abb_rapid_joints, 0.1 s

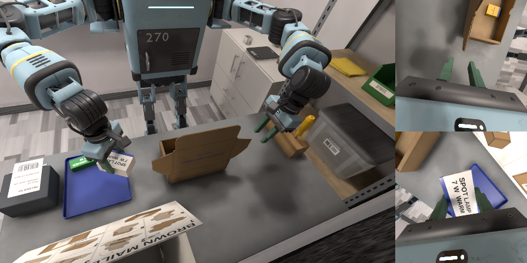R joints 111 46 -111 85 100 -68 -20, 544 -289 131, 9 12 -99, 84 -54 1, 57. L joints 110 21 -103 52 116 -80 -64, 617 167 202, -2 -27 -96, -100 2 2, 34. Torso joints 499. Base. Camera 903 -222 673, -57 31 -76, 34 93 12
T_ROB_R: MoveAbsJ [110.7,45.9,-111.0,85.4,99.8,-67.7,-20.3], vmax, fine, tool0;
T_ROB_R: g_MoveTo 57.2;
T_ROB_L: MoveAbsJ [109.5,21.4,-103.1,51.7,116.2,-80.1,-63.8], vmax, fine, tool0;
T_ROB_L: g_MoveTo 33.5;
Set_torso [499.1];
Set_base [0.0,0.0,0.0];

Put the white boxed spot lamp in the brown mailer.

T_ROB_R: MoveAbsJ [112.1,44.5,-113.1,91.1,96.8,-65.6,2.8], vmax, fine, tool0;
T_ROB_R: g_MoveTo 52.5;
T_ROB_L: MoveAbsJ [108.9,21.2,-103.1,51.0,116.3,-80.1,-64.2], vmax, fine, tool0;
Set_torso [500.6];
Set_base [0.1,0.1,0.0];
